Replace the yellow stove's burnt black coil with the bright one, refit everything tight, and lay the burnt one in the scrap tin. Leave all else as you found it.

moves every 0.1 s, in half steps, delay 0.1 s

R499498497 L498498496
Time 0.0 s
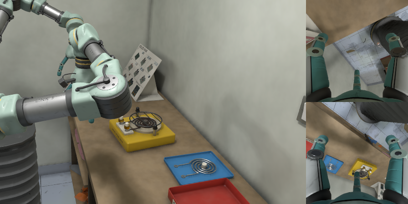C524 R451611483500600500458500591142t500418647i571541647m429541647e479572422 L418621593500600500542500409142t500582647i571459647m429459647e352537586

Lt500492503i496502502m504502502
Lt500463510i487506506m512507506
L499496497t500431507i466516510m532519510
Lt500407489i448526507m550530507
Lt500421477i457521504m541524505
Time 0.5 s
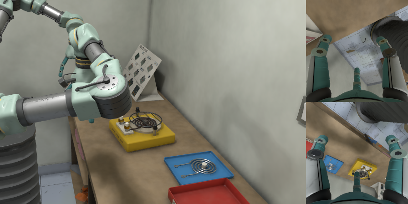C524 R452611483500600500458500591142t500418647i571541647m429541647e479572422 L418621593500600500542500409090t500535657i553467654m446469654e352537586

Lt500452478i474513501m525515501
Lt500481488
Lt500494496i492505498m509505497
Lt500506504i488509490m511506490
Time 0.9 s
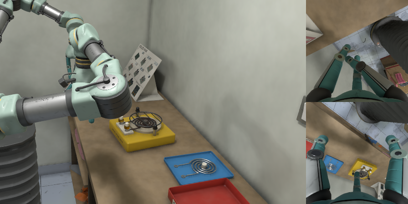C524 R452611483500600500458500591142t500418647i571541647m429541647e479572422 L418621593500600500542500409036t500471634i520484657m479488657e352537586

Lt500519511i493507473m508504472
Lt500526512i500504458m501500459
Li509498462m494496465
Lt500518508
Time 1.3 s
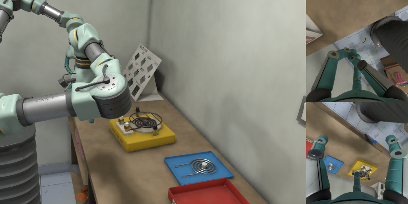C524 R452611483500600500458500591142t500418647i571541647m429541647e479572422 L418621593500600500542500409014t500481639i512496628m487496628e352537586

Lt500510504i501497489m498496487
Lt500506502i502498497
Lt500504501i501499498m498499496
Li501499498
